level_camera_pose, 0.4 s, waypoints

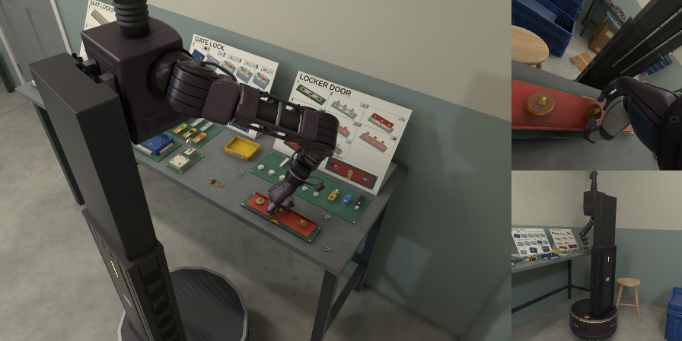R 79 976 850, 0 100 0, -89 0 -45, 21, tips 13 16 91, 14 63 91, 5 36 60, -8 35 52, -18 33 48. Base. Camera 1803, 0 68 73, 100 0 0
R520744463500600500411500455021t500500500i500500500m500500500r500500500l500500500 B500500500

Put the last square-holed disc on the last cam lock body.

R520741463500600500410500456021t500500499i500500501m500500502r500500503l500500501
